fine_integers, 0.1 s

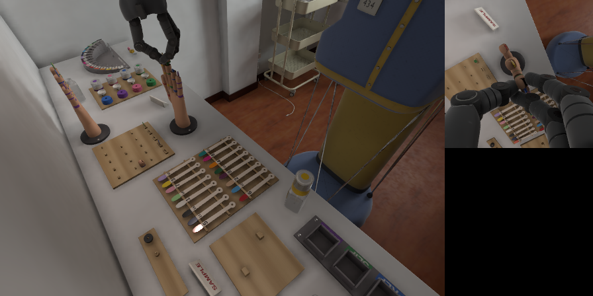R 672 -305 1053, -14 1 -99, -90 43 13, 0, tips 0 -11 175, 15 17 178, -15 -2 172. Base. Camera 853 332 1365, -32 -58 -75, -85 53 -5
67187,-30485,105311,16202,-25577,-1222,0,0,-1149,17504,1517,1733,17803,-1517,-242,17246,0,0,0

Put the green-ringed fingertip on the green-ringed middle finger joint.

67214,-30382,104862,16853,-25124,-1195,0,0,1316,16242,1517,-1768,15904,-1517,-1542,16546,3,1,-2
